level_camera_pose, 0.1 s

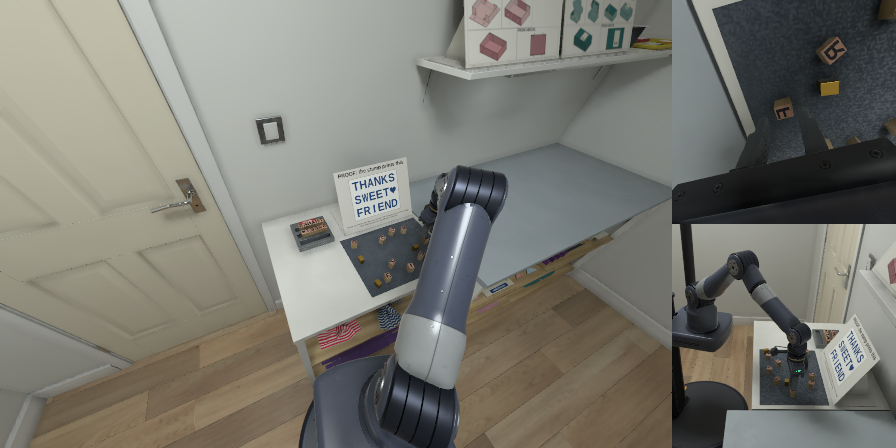R 361 641 600, 0 100 1, -89 1 -46, 34. Base. Camera 702, 0 70 71, 100 0 0
R590660400500600501411501454034 B500500500

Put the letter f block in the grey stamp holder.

R590663400500600501411501455034
